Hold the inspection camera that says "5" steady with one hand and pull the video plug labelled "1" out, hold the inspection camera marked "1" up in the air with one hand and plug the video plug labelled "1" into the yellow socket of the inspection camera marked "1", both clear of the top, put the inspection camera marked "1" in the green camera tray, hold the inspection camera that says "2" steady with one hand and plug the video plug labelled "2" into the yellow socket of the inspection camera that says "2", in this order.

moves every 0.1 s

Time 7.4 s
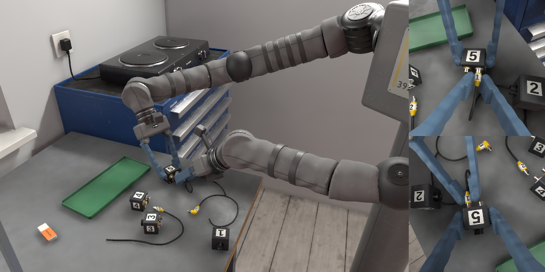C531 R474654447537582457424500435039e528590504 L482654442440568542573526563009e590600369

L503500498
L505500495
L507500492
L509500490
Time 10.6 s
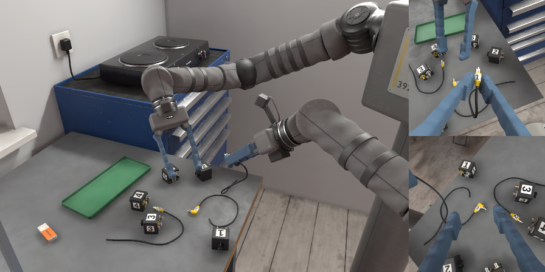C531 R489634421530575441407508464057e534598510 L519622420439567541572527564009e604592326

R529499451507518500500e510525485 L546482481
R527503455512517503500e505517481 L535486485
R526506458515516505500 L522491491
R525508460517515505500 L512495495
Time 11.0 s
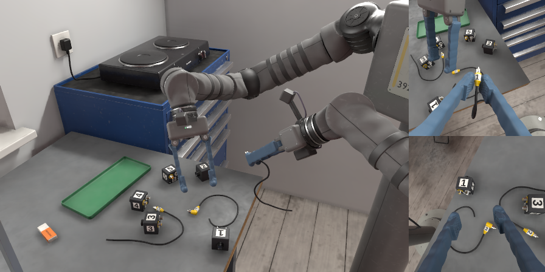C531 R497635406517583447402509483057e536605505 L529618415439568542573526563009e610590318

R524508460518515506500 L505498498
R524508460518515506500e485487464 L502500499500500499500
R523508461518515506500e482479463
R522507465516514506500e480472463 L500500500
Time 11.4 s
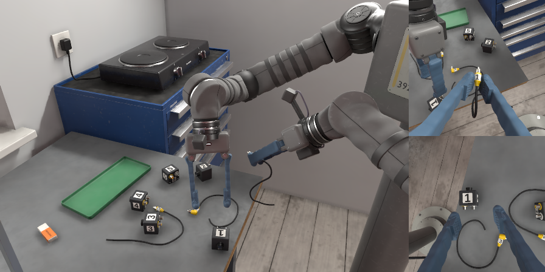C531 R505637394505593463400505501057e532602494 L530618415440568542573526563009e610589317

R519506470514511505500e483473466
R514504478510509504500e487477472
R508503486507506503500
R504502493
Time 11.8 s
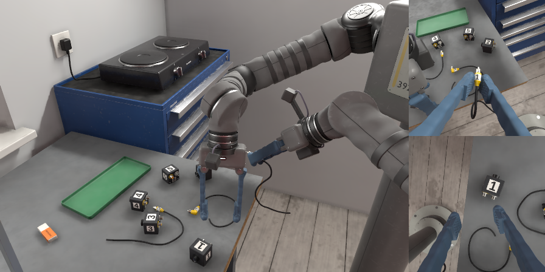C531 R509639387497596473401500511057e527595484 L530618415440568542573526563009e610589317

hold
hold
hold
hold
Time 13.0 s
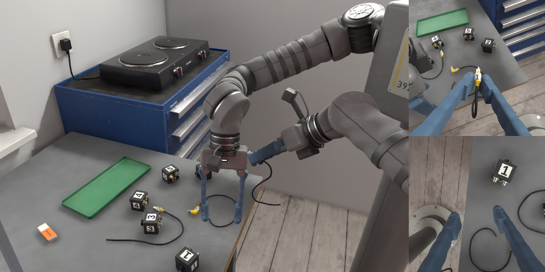C531 R509639386497597474401500511057e527594483 L530618415440568542573526563009e610589317

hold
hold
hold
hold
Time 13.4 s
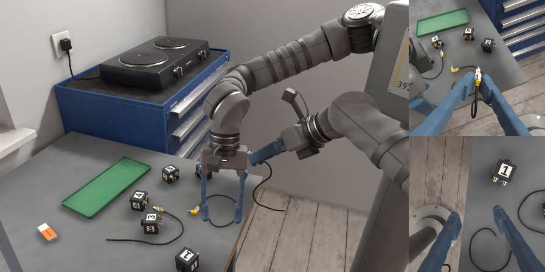C531 R509639386497597474401500511057e527594483 L530618415440568542573526563009e610589317

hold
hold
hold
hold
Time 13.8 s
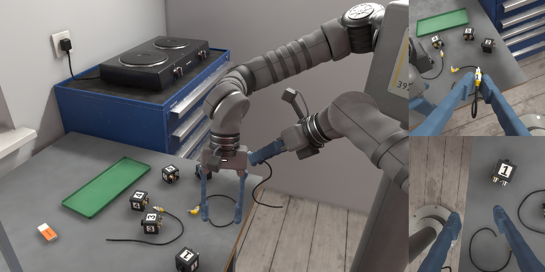C531 R509639386497597474401500511057e527594483 L530618415440568542573526563009e610589317

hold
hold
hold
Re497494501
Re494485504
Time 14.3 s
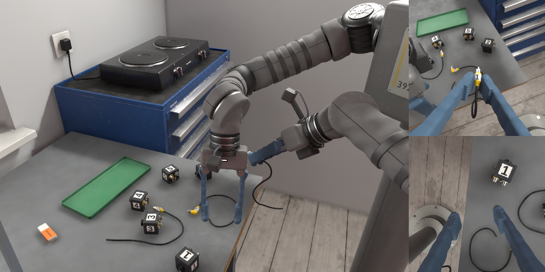C531 R509639386497597474401500511057e527594483 L530618415440568542573526563009e610589317

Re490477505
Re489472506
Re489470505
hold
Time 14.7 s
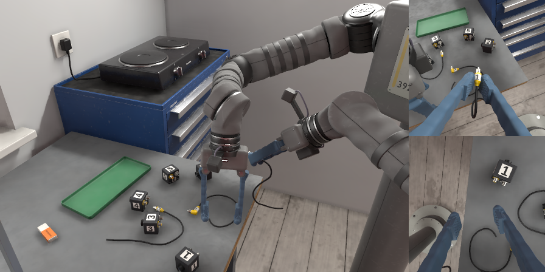C531 R509639386497597474401499511057e524586485 L530618415440568542573526563009e610589317

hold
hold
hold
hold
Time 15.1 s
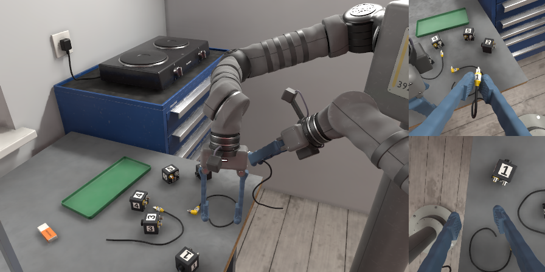C531 R509639386497597474401500511057e523583486 L530618415440568542573526563009e610589317

R498499498499502500500
R495498495498505500500
R490496491495510501500
R485494486493514502500
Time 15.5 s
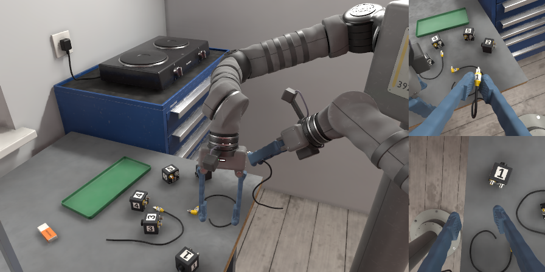C531 R508638385495596473401500516057e523583485 L530618415440568542573526563009e610589317

R480494482491518503500
R477495480491521504500
R475498478490523504500
R475501478490523505500
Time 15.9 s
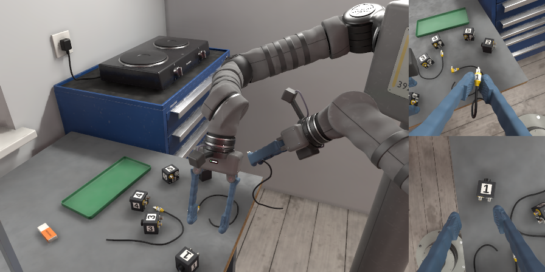C531 R501637379486593466407499536057e524586483 L530618415440568542573526563009e610589317

R476505480490522504500e504510492
R478506481490520504500e502505493
R483505485492516504500e500501495
R487504489494512503500e500499496
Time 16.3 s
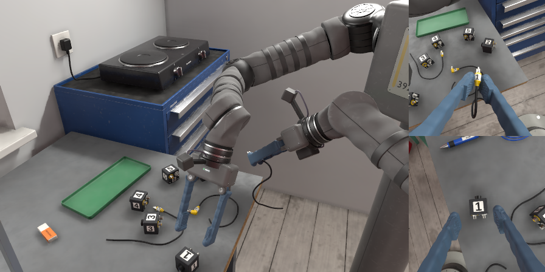C531 R494638373474588461417500556057e525589481 L530618415440568542573526563009e610589317

R493502494496507502500
R496501497
hold
hold
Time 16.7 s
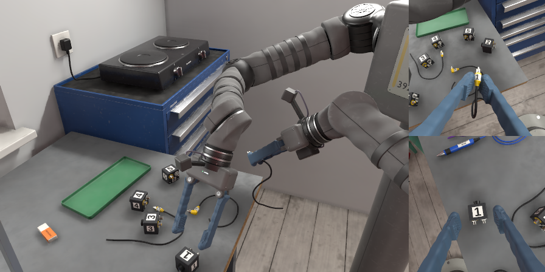C531 R492639372470586460421501561057e525589480 L530618415440568542573526563009e610589317

hold
R499506499e499497498
R498513497e498496497
R496523495501501500500e501501493
R495531493e504508490
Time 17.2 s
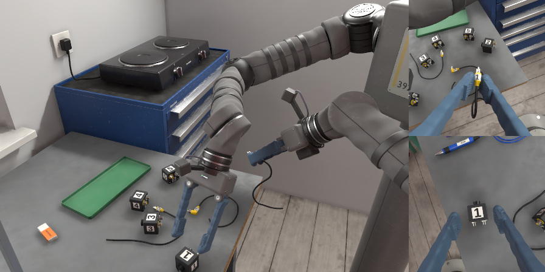C531 R491642371469587460421500562057e524588479 L530618415440568542573526563009e610589317

R495532493
R495529494
R497521496
R498515497
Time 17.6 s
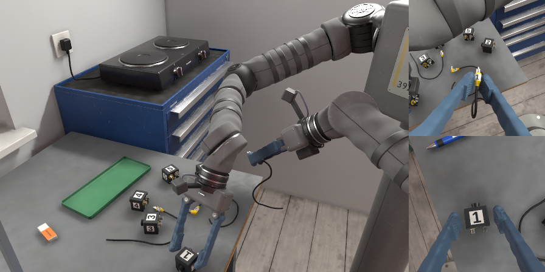C531 R490651369469587461422500562057e526591476 L530618415440568542573526563009e610589317

R499509499
R499504499
hold
R500500500500500500460
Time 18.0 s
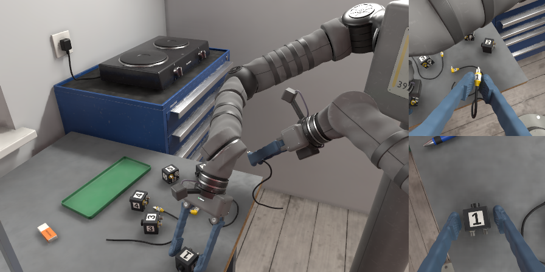C531 R490654369469587461422500562057e527593476 L530618415440568542573526563009e610589317

R500500500500500500460
R500500500500500500460
hold
hold
R500500500500500500460
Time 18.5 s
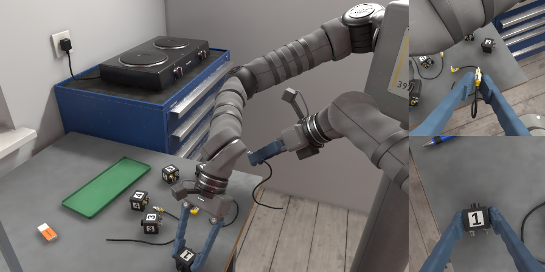C531 R490654369469587461422500562039e527593476 L530618415440568542573526563009e610589317

R500500500500500500490
R500500500500500500490
R500500500500500500490
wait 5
R500495500
R500488500
R500476500
R499466501499501500500
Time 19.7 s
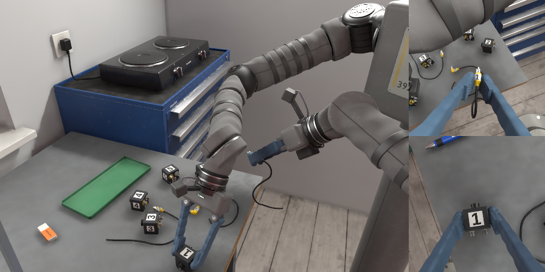C531 R490651369469587461422500562039e526591476 L530618415440568542573526563009e610589317

R498460504498503499500
R496459507497505497500
R494463513495509494500 L497499500501498499500
R490469518492512492500 L494498499502496498500
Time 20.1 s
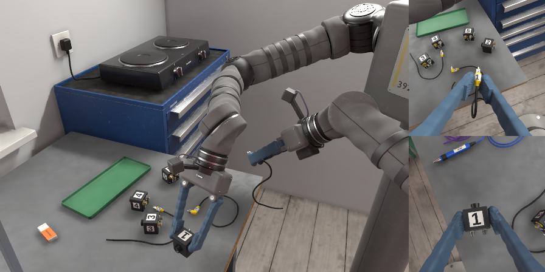C531 R489638370469586460425504566039e524586479 L530618415440568542573525564009e610589317

R488474523490516490500 L488495498505492496500
R487478525489517489500 L482493497508489494500
R486480526489518489500 L477491497511486492500
R485481527488518489500 L474490496512483490500
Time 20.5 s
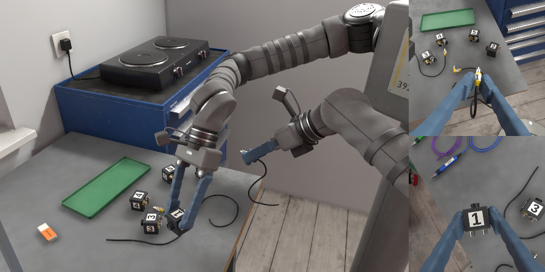C531 R485631378471585455439519577039e524586488 L525616414440569540567516572009e608590319

R485481527488518488500 L472489496513482490500
R485481527488518488500 L471488496513481490500
R486481527488518488500 L471489496513481490500
R485481527488519489500 L471489496513481490500
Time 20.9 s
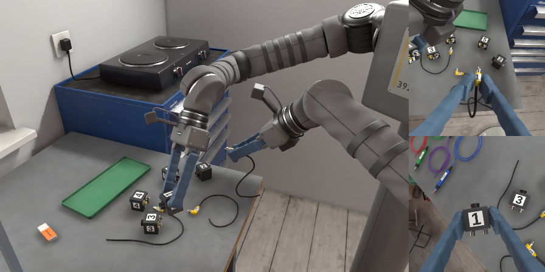C531 R481625385472582451456535583039e525587497 L517613413440570539554500584009e604590324

R485481528488519489500 L472489495513481490500
R485480527488519489500 L472489495513481490500e484493516
R485481528489518488500 L471488495513481490500e484487514
R485480527489518488500 L471489496513481490500e484486515
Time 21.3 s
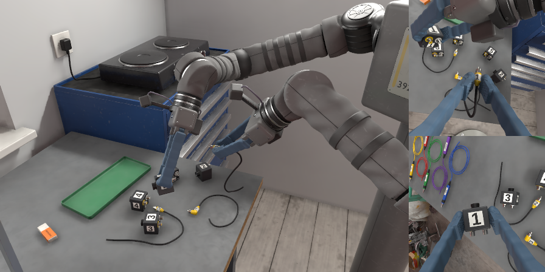C531 R476619395471578445481552584039e527588505 L507609412441572536532480592009e599588330

R486481527488518488500 L471488496513481489500
R486480527488518489500 L472489496513481489500
R486482526489517489500 L471489496513481490500e485487517
R487483524490516490500 L472490496513482490500e485484516
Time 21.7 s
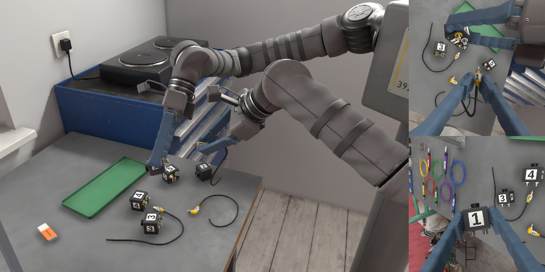C531 R472613403470575441502562579039e530588512 L499606411443574535513466593009e594584335

R490487518492513492500 L471491496512484492500e486484516
R492490513494509495500 L471493496510486493500
R496495507497505497500 L473497498507490495500
L475501498
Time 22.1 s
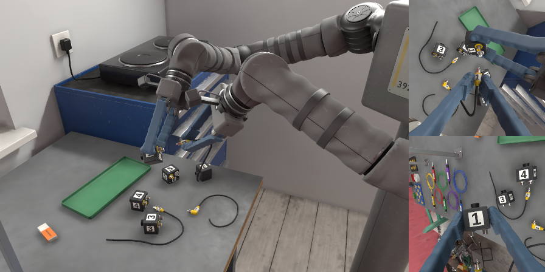C531 R469609409468572439518568571039e531588516 L489603410444576534491454588009e590579341

L481503499
L486503499
L491501500
hold
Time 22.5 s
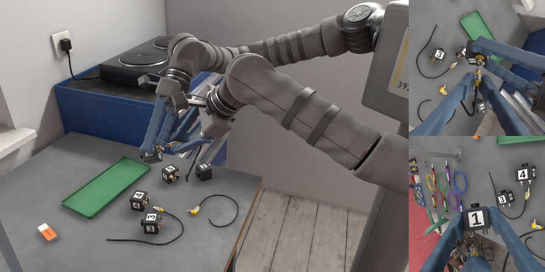C531 R468609409468573439519568571039e531588516 L484604409444576534489453587009e588578344

L498500500
hold
hold
hold
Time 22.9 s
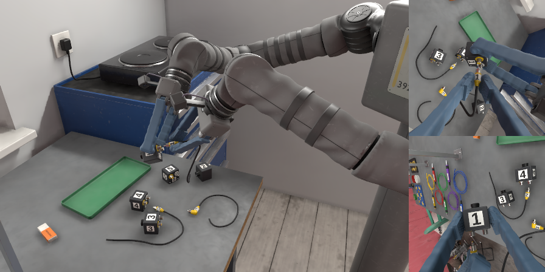C531 R468609409468573439519568571039e531588516 L483604409444576534489453587009e587578345

hold
hold
hold
hold
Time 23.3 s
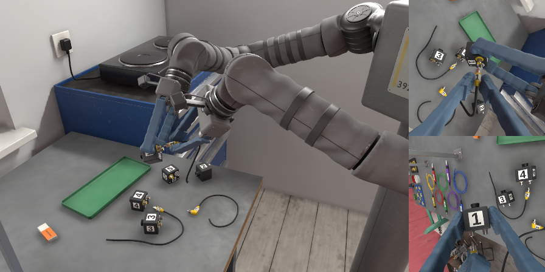C531 R468609409468573439519568571039e531588516 L483604409444576534489453587009e587578345

L498501500
L497502500
L495503500
L494502500
